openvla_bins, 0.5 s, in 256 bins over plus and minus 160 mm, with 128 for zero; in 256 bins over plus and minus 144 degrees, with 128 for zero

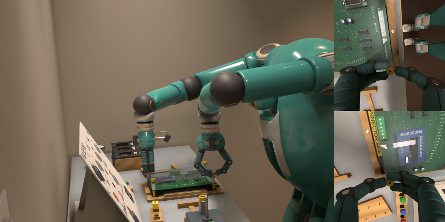R -61 209 1869, 7 98 18, 5 18 -98, 2, tips 0 -13 129, 12 3 129, -12 8 130. L 149 210 1777, 6 98 18, 100 -6 -5, 9, tips 0 18 130, 12 -8 131, -12 -9 131. Base. Camera 600, -7 -98 -18

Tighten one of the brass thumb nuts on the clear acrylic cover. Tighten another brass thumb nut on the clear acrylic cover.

128 128 128 128 128 128 0 128 128 128 128 128 128 128 128 128 128 129 128 129 141 130 0 128 121 124 128 130 125 128 130 125 128 128 128
